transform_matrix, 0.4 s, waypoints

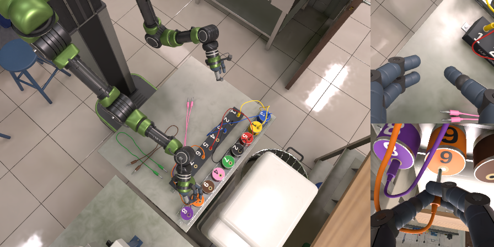R 848 -268 129, 61 -10 -78, -12 97 -22, 0, tips 0 -6 143, 12 1 144, -12 16 147. L 555 281 184, 37 18 -91, 57 -82 7, 29, tips 0 24 145, 12 -23 147, -12 -22 146. Base. Camera 855 -362 1369, -21 26 -94, 76 65 1
right matrix: -0.782 -0.119 0.612 0.848 -0.226 0.969 -0.101 -0.268 -0.581 -0.217 -0.785 0.129; gripper: 0.000; thumb: 0.000 -0.006 0.143; index: 0.012 0.001 0.144; middle: -0.012 0.016 0.147
left matrix: 0.729 0.575 0.372 0.555 0.549 -0.815 0.183 0.281 0.408 0.071 -0.910 0.184; gripper: 0.029; thumb: 0.000 0.024 0.145; index: 0.012 -0.023 0.147; middle: -0.012 -0.022 0.146
base: 0.000 0.000 0.000

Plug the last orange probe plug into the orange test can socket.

right matrix: -0.786 -0.132 0.604 0.855 -0.239 0.966 -0.100 -0.262 -0.571 -0.222 -0.790 0.121; thumb: 0.000 0.002 0.140; index: 0.012 0.000 0.143; middle: -0.012 0.004 0.143
left matrix: 0.729 0.575 0.371 0.555 0.550 -0.815 0.182 0.281 0.408 0.071 -0.910 0.184; gripper: 0.030; middle: -0.012 -0.023 0.147
